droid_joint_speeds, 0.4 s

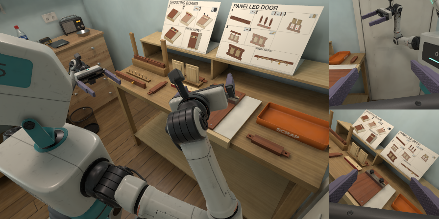R joints 7 80 67 125 -86 90 4, 375 -405 1238, 95 13 -29, 22 -92 33, 128. L joints 59 34 -22 94 -48 88 -37, 405 71 1125, -29 -94 -17, -96 28 10, 128. Torso joints 254. Base. Camera -92 -535 1562, 65 41 -65, 43 -89 -13

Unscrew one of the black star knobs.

[0.00, -0.01, 0.00, 0.00, 0.00, 0.00, -0.01, 0.00, 0.00, 0.00, -0.01, -0.01, 0.00, 0.00, 0.00, 0.00, 0.000, 0.060, -0.002, -0.155]
